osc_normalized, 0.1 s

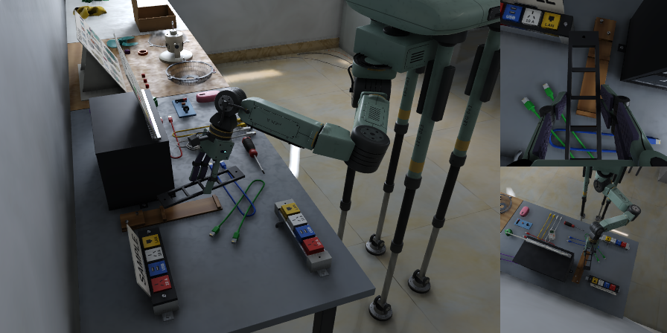R 809 -27 870, 38 -3 -92, -2 -100 2, 55. Base. Camera 1229 904 1632, -43 -70 -57, -85 53 0

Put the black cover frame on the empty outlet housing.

[-0.104, 0.136, 0.049, -0.009, 0.029, 0.211, 0.16, 0.000, 0.000, 0.000]
